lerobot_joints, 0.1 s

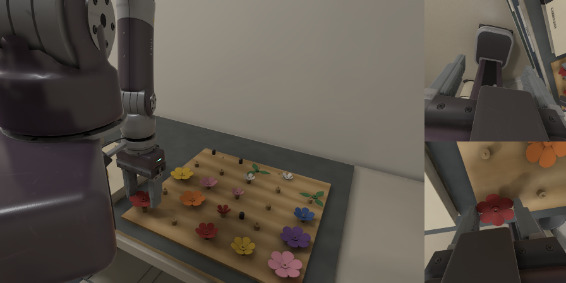R joints 28 36 48 110 0 -13 23, 259 -294 63, -1 0 -100, -78 -63 0, 57. L joints -29 19 12 119 0 31 29, 350 29 276, 0 0 -100, 0 -100 0, 94. Torso joints 843. Base. Camera -285 -218 469, 82 -36 -44, -39 -92 4
{"right_j1.pos": 27.8, "right_j2.pos": 35.6, "right_j3.pos": 48.1, "right_j4.pos": 109.8, "right_j5.pos": 0.0, "right_j6.pos": -13.2, "right_j7.pos": 23.3, "right_grip.pos": 61, "left_j1.pos": -28.9, "left_j2.pos": 18.6, "left_j3.pos": 12.3, "left_j4.pos": 118.6, "left_j5.pos": -0.1, "left_j6.pos": 30.5, "left_j7.pos": 29.1, "left_grip.pos": 100, "t1.pos": 843.3, "forward.pos": 0.0, "left.pos": 0.0, "turn_left.pos": 0.0}

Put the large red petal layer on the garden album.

{"right_j1.pos": 26.0, "right_j2.pos": 29.9, "right_j3.pos": 45.0, "right_j4.pos": 113.4, "right_j5.pos": 0.1, "right_j6.pos": -7.9, "right_j7.pos": 25.0, "right_grip.pos": 60, "left_j1.pos": -28.9, "left_j2.pos": 18.6, "left_j3.pos": 12.3, "left_j4.pos": 118.6, "left_j5.pos": -0.1, "left_j6.pos": 30.5, "left_j7.pos": 29.0, "left_grip.pos": 100, "t1.pos": 843.2, "forward.pos": 0.0, "left.pos": 0.0, "turn_left.pos": 0.0}
